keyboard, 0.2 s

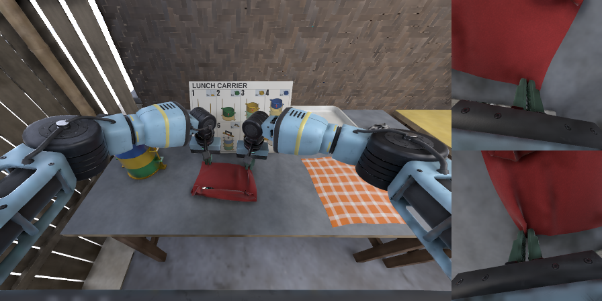R 96 492 388, 0 100 0, -99 0 11, 7. L -74 491 413, 1 100 1, -100 1 7, 4. Base. Head 0 46. Camera 1305, 0 72 70, 100 0 0

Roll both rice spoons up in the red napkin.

R> x1 L> x4
